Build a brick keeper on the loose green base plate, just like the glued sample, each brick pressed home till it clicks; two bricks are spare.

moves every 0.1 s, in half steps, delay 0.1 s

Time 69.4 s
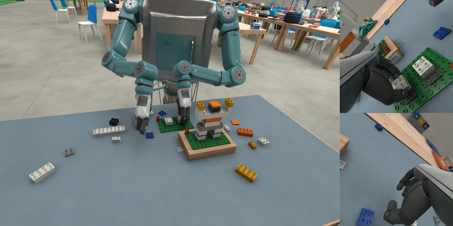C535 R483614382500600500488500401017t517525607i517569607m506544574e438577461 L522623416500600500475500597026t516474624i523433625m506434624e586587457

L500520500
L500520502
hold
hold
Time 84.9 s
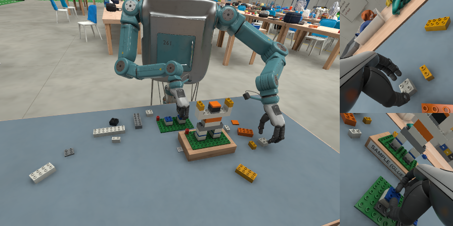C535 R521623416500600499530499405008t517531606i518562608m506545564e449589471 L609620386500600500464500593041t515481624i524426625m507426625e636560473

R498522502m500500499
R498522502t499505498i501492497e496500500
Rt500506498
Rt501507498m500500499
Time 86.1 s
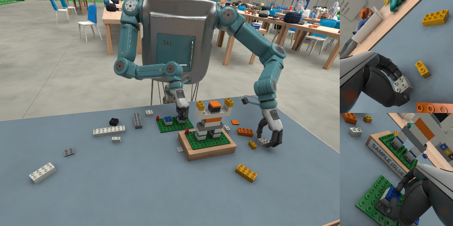C535 R521624416500600500530500405011t517529606i518564607m506545563e449589471 L609627386500600500464500593036t515479624i524428625m507428625e634563473

R502492500t499496500i499505500 Lt500496500i500505500m500505500
R500484500m500499503 Lt500496500i500505500m500505500
R500472500t500499500i499502500m500500506 Lt500496500i500505500m500505500
R500466500m500500506 Lt500499500i499501500m500501500
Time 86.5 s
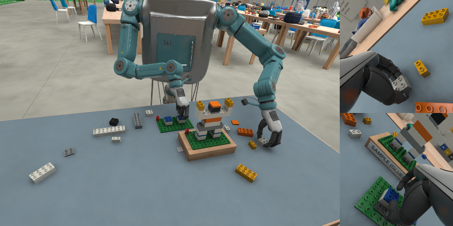C535 R521620416500600499530500405016t517525606i517569607m506544566e449588470 L609627386500600500464500593029t516477625i524433626m507433626e634563473

R502470500m500500506 Lt501488497i499505498m499505497
R500482500m500500505 Lt502477493i498510497m499510496
R500492498m500499505 Lt503470489i498514495m499514494
Lt502471490
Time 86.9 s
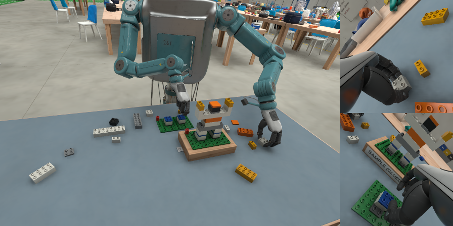C535 R521616416500600499530500405016t517525606i517569607m506544573e449587469 L609627386500600500464500593026t516474624i524433625m506433625e634563473

R500500500 Li498516495m499515494
hold
Rt500499500i500500501
Rt500497504i500504506m500500504
R500500500t501488514i500515516m499502521
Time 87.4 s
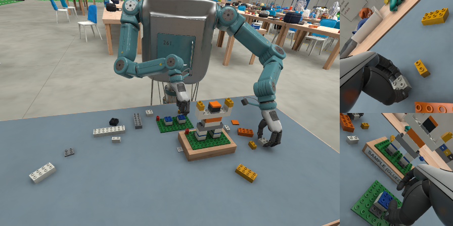C535 R521616416500600499530500405016t517525606i517569608m506543574e449587469 L609627386500600500464500593026t516474624i523434625m506434625e634563473

Rt502476518i504528517m498522542
Rt498469513i506531510m500555545
Rt498474504i505518502m501554530
Rt497485499i504506500m502541511
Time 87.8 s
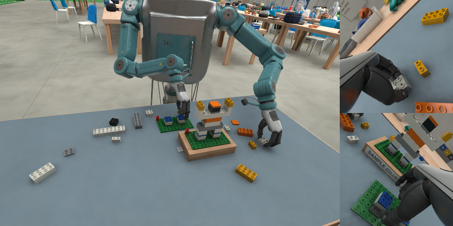C535 R521616416500600500530500405076t517498625i521601625m505575622e449587469 L609627386500600500464500593026t516474624i523434625m506434625e634563473

Ri502503499m501520500
hold
hold
R494496504t500502501i500495501m500497500 L500490500
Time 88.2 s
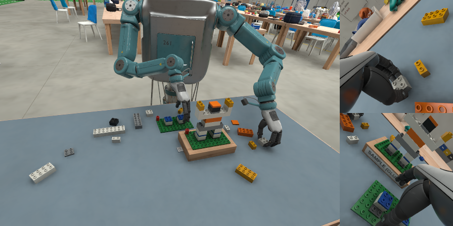C535 R521616416500600499530500405096t515488623i524605624m506606625e449587469 L609627386500600500464500593026t516474624i523434625m506434625e634563473

R486492506t500507501i500488501m500491500 L498478502
R474492509t500511501i500485501m500488500 L490464512500502500500
R466494513t500513501i500488500m500488500 L477454525
R455498517i500489500m500488500 L457452543500502500500
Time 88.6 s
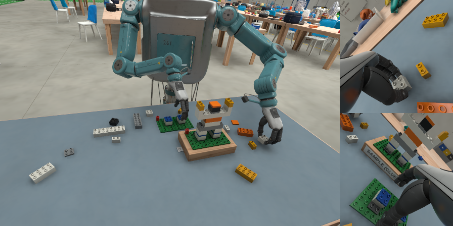C535 R517614417500600499530499405084t515495624i523592625m506596625e445587470 L607622388500600500465500594026t516474624i523434625m506434625e636560474

R447500520t500506499i500488500m500488500 L438454554500504500500t501471490i498515496m500514495
R445500522t500503498i500488500m500488500e445498520 L426460560
R445500520t500507499i500494500m500488500 L418464557502502500500
R445502520t500511500i500495500m500495500 L412470555502504502500
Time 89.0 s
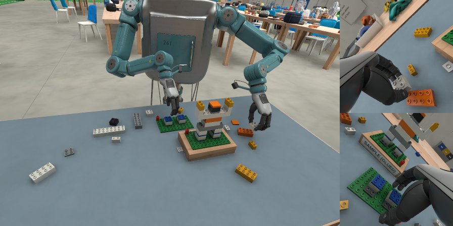C535 R506614422500600499530499405060t515505624i523578625m506582625e434587475 L594612399501600499467501594026t514474624i523434625m506433625e637560475

R445506520t500512500m500495500 L410474549e473530475
R445506520t500502500m500498500 L406478545502504500500e459540467
R445508520t501509499i500493499m500492499 L405480541e445548460
R447510520t500502500i500499500m500499500 L403482535500504500500
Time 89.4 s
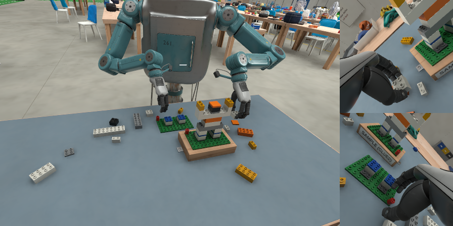C535 R495615426500600499530499405046t515514624i523575625m506575625e422587481 L575607409500600500469500595026t514474624i523434625m507433625e629568469

R449516520t500505500 L401484531
R457518517 L397488525502504500500
R466518511m500501500 L395492521
R480516507 L395494515500504500500e408514441
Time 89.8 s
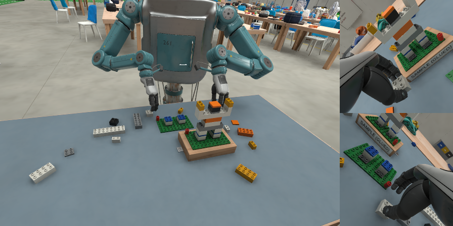C535 R485618430500600499530499405040t515519624i523574625m506574625e414585488 L553604415500600500471500596026t514474624i523434625m507433625e610578459

R490514504 L394498509500504500500e423470419
L396508501t504471490m499515494e422462425
R500504500 L404518497500502500500e417484453
L426532496500504500500
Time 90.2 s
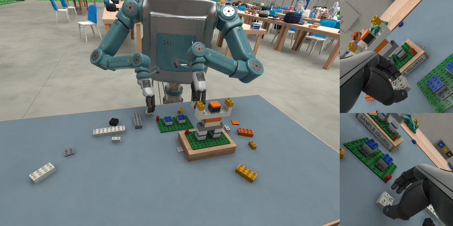C535 R483620430500600499530499405040t515519624i523574625m506574625e413585490 L534604417500600500473500596026t514474624i523434625m507433625e597574447

L452542494
L478540497
L492530500
L500516500
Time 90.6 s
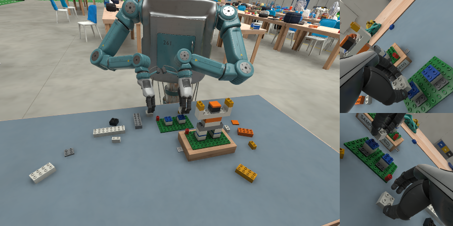C535 R483621430500600499530500405040t515519624i523574625m506574625e413585490 L522612416501600500475500597026t515474624i523434626m506434625e587576445

L500506500
hold
hold
L500506500500496502500
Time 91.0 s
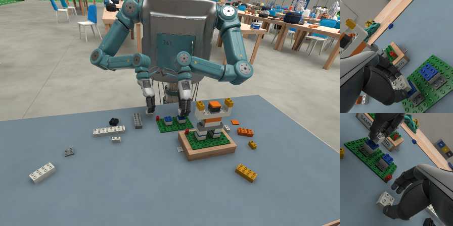C535 R483621430500600499530500405040t515519624i523574625m506574625e413585490 L522614416500600500475500597026t515474624i523434626m506434625e588577446

L500512500500494500500
L498512500500494500500
L498510500500496500500
L500508500
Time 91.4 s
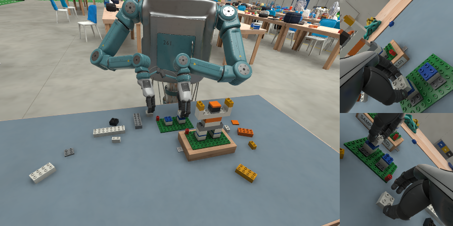C535 R483621430500600499530500405040t515519624i523574625m506574625e413585490 L522616416500600500471500596026t515474624i523434626m506434625e587578447

L500506500
L500508498
L500510500
L500512500
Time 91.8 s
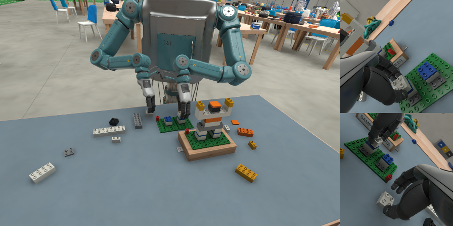C535 R483620430500600499530499405040t515519624i523574625m506574625e413585490 L522617416500600500471500596026t514474624i523434625m506434625e587578447

L502516500
L502518502
L502518502
hold
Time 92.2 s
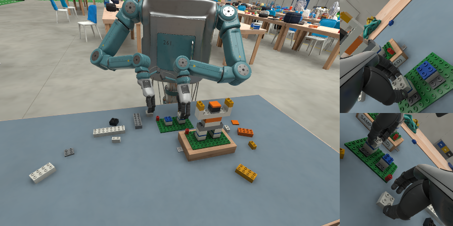C535 R483620431500600499530499405040t515519624i523574625m506574625e413585490 L522618416500600499471501596025t514474624i523434625m506434625e587579448

hold
R498512496 L502508502t502485496i500507498m500507497
R498522496 L502502502t501500500i500501500m500501500
R500528498 L500500502t500501500i500499500m500499500
R500528500t500503500i500497500m500498500 Lt500501500i499499500m500499500
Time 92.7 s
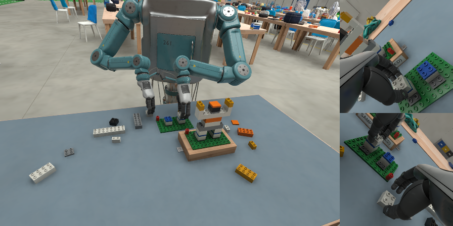C535 R483624430500600500530500405040t515519624i523574625m506574625e413586491 L522618416500600500471500596028t515476624i524433626m506433625e587579448

R500520500t500505500i500495500m500495500 L500500500t500501500i500498500m500498500
R500510500i500495500 Lt500502500i500497500m500497500
Rt500504500i500495500m500495500 L500492500t500506500i500493500m500493500
R500502500t500504500i500495500m500495500 L500484500t500505500i500494500m500495500
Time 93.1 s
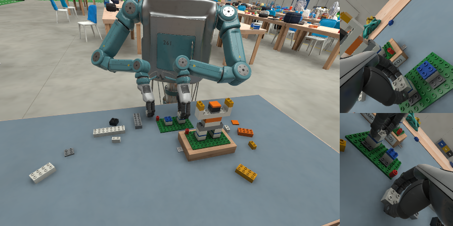C535 R483627430500600499530500405031t515524624i523569626m506570625e413586492 L522618416500600500471500596033t515478624i523430626m506430625e587579448

Rt500499500i500499500m500495500 L500474500t500503500e498488488
Rt500505499i500497499m500498499 L500470500i500499500e498486486
Rt501516496i499492498m500494498 L500472500t500499500
Rt502528491i499487496m500490495 L500482500
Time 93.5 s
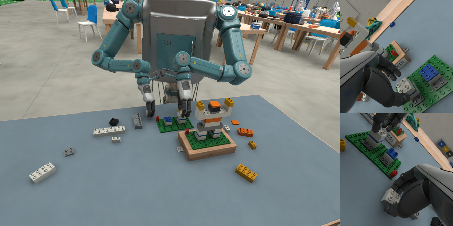C535 R483627430500600499530500405029t515524624i524567625m506567625e413586492 L522612416500600500471500596041t515482624i523425626m506426625e586577445

Rt503530490i498486496m499488495
Rt503530490i498485496m499486495
Rt503529490i498485495 L500500500
hold
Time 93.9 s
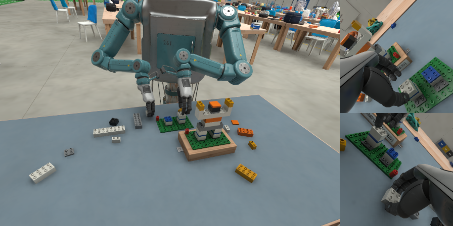C535 R483627430500600499530500405026t515526624i524567625m506567625e413586492 L522611416500600500471500596040t515481624i523425626m506426625e586576445

L500496500
L504486502500506500500
L510474504500512500500
L518460507500518500500
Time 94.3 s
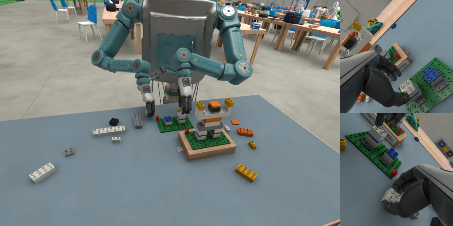C535 R483627430500600499530500405026t515526624i524566625m506567625e413586492 L522609416500600500474500596040t515481624i523425626m506426625e588575445

R500498500 L522446511500524500500
R500490500 L528430513500530500500
R502476498 L532422515500534500500e552452486
R510460492 L532428515502532500500e555438480
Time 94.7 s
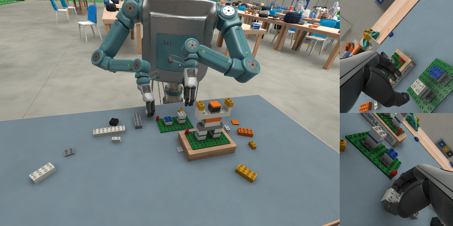C535 R483627430500600499530500405026t515526624i524566625m506567625e413586492 L527598418500600499489501599040t515481624i523425626m506426625e594571443

R523448483 L526442511502526498500e549432480
R541444465500502500500 L520462509502518498500e538446487
R562446450 L514478506500512500500e526464495
R574458442
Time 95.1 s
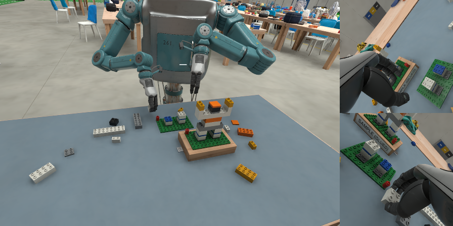C535 R489615425500600499529499404026t515526624i524566625m506567625e422586480 L532585421500600500510500599040t515481624i523425626m506426625e606557440

R578470438500502500500e580490427 L502498500502502500500
R568488446500502500500
R551504460
R529516479
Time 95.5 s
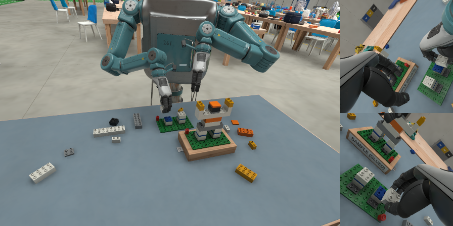C535 R504610413500600500528500404026t515526624i524566625m506567625e437584469 L533584421500600500512500599040t515481624i523425626m506426625e606556439

R510518492
R500516500
R498508500
hold
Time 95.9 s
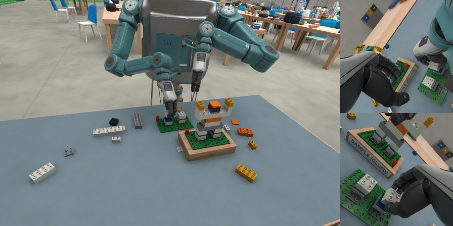C535 R507613411500600500528500404026t515526624i524566625m506567625e438585469 L533584421500600500512500599040t515481624i523425626m506426625e606556439

hold
hold
R498506500500502500500
R498512500
R498514500
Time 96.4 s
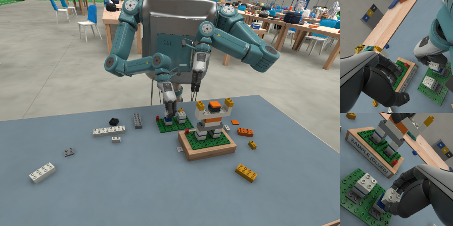C535 R506614411500600500527500404026t515526624i524566625m506567625e438585470 L533584421500600500512500599040t515481624i523425626m506426625e606556439

R498512500
R500508500
R500506500
R500506500
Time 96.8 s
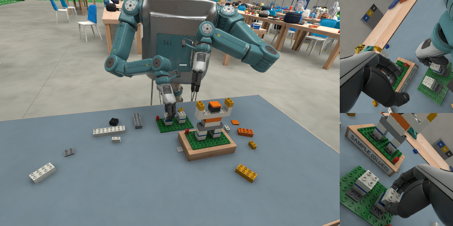C535 R506617411500600500527500404026t515526624i524566625m506567625e438586470 L533584421500600500512500599040t515481624i523425626m506426625e606556439

R500510500
R500512500
R500516502
R498520502
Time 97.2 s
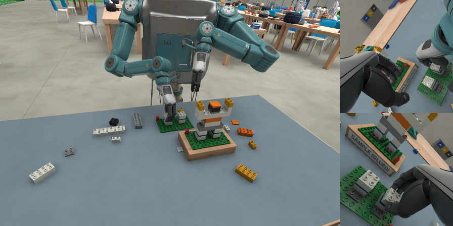C535 R506617411500600499527499404026t515526624i524566625m506566625e438586471 L533584421500600500512500599040t515481624i523425626m506426625e606556440

R498520502
R498518502
L500500498
hold
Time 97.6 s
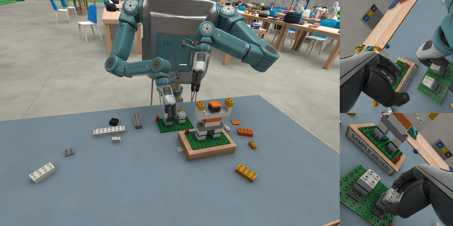C535 R506618411500600499527499404026t515526624i524566625m506566625e437586471 L533584421500600500512500599040t515481624i523425626m506426625e606556440

hold
R498510502t502516496i499493498m500493498 L500492496500506500500
R498502502t501500500i500499500m500499500 L498482494500512500500
R500500502t500499500i500501500m500501500 L494474488500518500500
Rt500498500i500501500m500501500 L491470480500522500500
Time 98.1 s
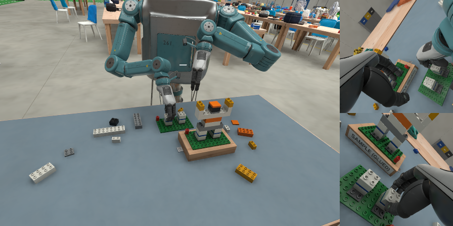C535 R506618411500600499527500404029t515524625i524567625m506568625e438586471 L532581420500600500520500598040t515481624i523425626m506426625e607554439

Rt500499500i500502500m500502500 L485472467500528500500
R500500500t500498500i500502500m500502500 L477480455500534500500
R500490500t500494500i500507500m500507500 L472488449500536500500
R496476500t500496500i500506500m500505500 L468496451500536502500
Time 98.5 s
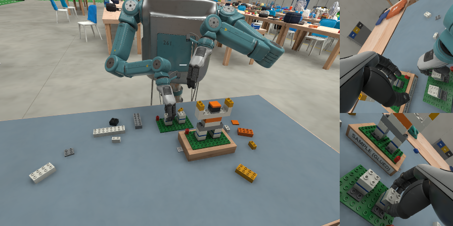C535 R506617411500600500527500404034t515522624i524571625m506571625e438586471 L528577411501600500542499591040t515481624i523425626m506426625e608550438

R488460498500498500500i500504500 L466504453500536502500
R470452493500496500500 L463508455498536502500
R438458486500494500500 L461514459498536500500
R409468481500494500500e424470508 L459518463500536500500
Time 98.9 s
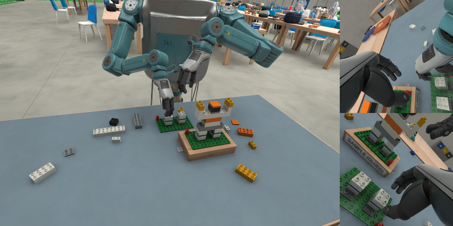C535 R499608410500600499530499405041t515519624i524575625m506574625e432583469 L520578402501600500564500577040t515481624i523425626m506426625e604550436

R395478479500492500500 L455522467500536502500
R391486478502490500500 L453524470500536502500
R391492478502490500500 L453528476498536500500
R391494478500492500500 L453528482498536500500
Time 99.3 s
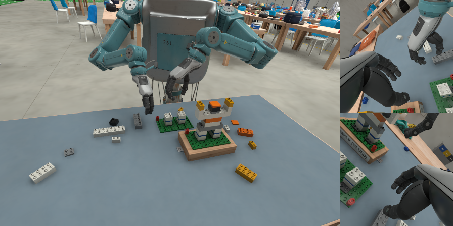C535 R476605405500600500536500407041t515519624i524575625m506574625e415576474 L511583395500600500582500557040t515481624i523425626m506426625e596551434

R389498478500492500500 L452530488500536500500
R389502478500492500500 L450532494500536500500
R391504478500492500500 L446536500500534502500
R391506478500492500500 L442542506500528502500
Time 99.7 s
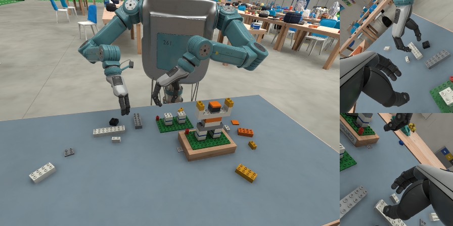C535 R453605401500600499542500409041t515519624i524575625m506574625e402569481 L500590394500600501594500533040t515481624i523425626m506426625e586553432

R391508478500492500500 L435550518498516500500
R391510478500492500500 L427556530498506500500e446520504
R391514480500492500500 L427560542
R391516478500492500500 L430560550
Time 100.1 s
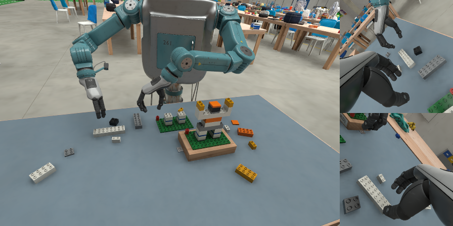C535 R430607396500600500547500412041t515519624i524575625m506574625e396564485 L485602399500600500597500526040t515481624i523425626m506426625e574558432

R393520479500492502500 L436560556
R397524481500492502500 L444560558
R412530483500492500500 L456556551
R432532486500492500500 L469550539
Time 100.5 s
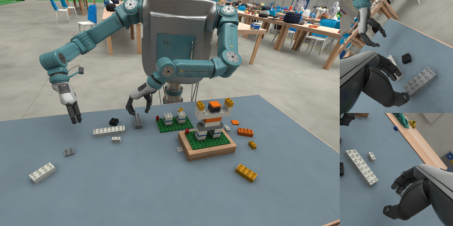C535 R408612392501600500552499415041t515519624i524575625m506574625e397562482 L473614411500600500597500526040t515481624i523425626m506426625e565565437

R458530493 L481538523
R478524497500498502500 L492528514
R492516500 L498514506
L500506502
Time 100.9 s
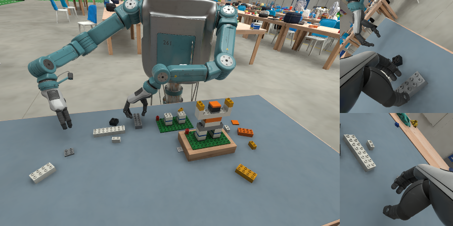C535 R402617391500600500555500416041t515519624i524575625m506574625e399563479 L470620415500600500597500526040t515481624i523425626m506426625e563568439

hold
R500500500
hold
L500510498
L500522496
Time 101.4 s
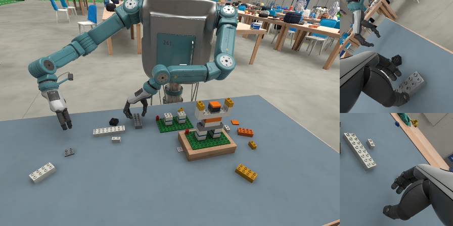C535 R402617391500600500554500416041t515519624i524575625m506574625e399563479 L470621414500600500597500526040t515481624i523425626m506426625e563568439

L500528496
L500528498t500497500i501504500m500503500
L500522500t500495500i501506500m500505500
L500512500i500506500m500505500
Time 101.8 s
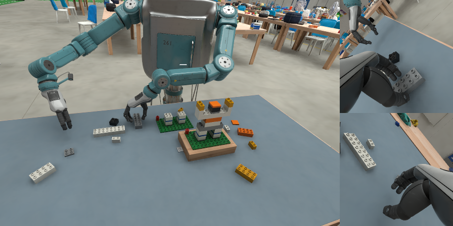C535 R402617391500600500554500416041t515519624i524575625m506574625e399563479 L470626414500600500597500526038t515480624i524427626m506427625e562570441

Lt500495500i500506500m500505500
Lt500496500i500506500m500505500
Lt500501500i500502500m500506500
Lt501494499i499504499m500503499
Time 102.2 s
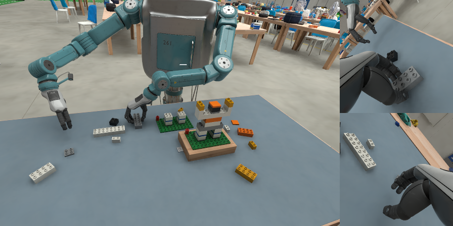C535 R402617391500600500554500416041t515519624i524575625m506574625e399563479 L470627414500600500597500526029t515476625i524433626m506432626e562571441

Lt502482495i499508497m500507497
Lt503470490i498513495m499510494
Lt503469489i498514495m499512494
Li498515495m499514494
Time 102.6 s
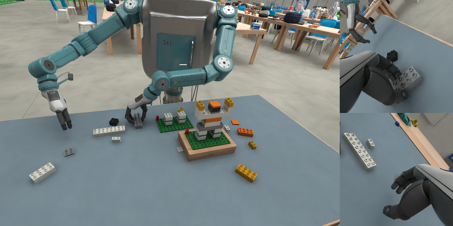C535 R402617391500600500554500416041t515519624i524575625m506574625e399563479 L470627414500600500597500526026t515474624i524434625m506433625e562571441

hold
L500492500
L502482500500496500500
L502474500500488500500
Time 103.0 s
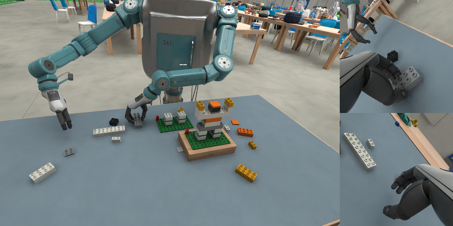C535 R402617391500600500554500416041t515519624i524575625m506574625e399563479 L470626414500600500596500527026t515474624i524434625m506433625e562570441

L504470500500480500500
L508466500500472500500
L514462500500466500500e516496495
L522462501500462500500
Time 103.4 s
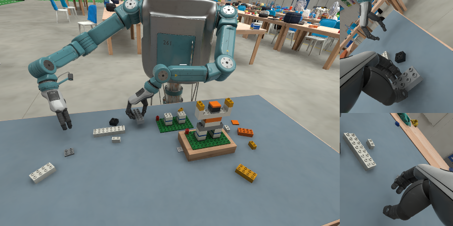C535 R402617391500600500554500416041t515519624i524575625m506574625e399563479 L472618414500600500589500545026t515474624i524434625m506433625e565570440

L526462501500462500500
L532468501500462500500
L534470499500462500500
L536474499500462500500
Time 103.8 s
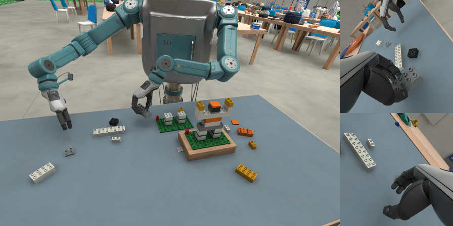C535 R402617391500600500554500416041t515519624i524575625m506574625e399563479 L479611414499600500573501569026t515474624i524434625m506433625e569571440

L538476499500462498500
L540478499500462498500
L542480499500462500500
L542484499500462500500
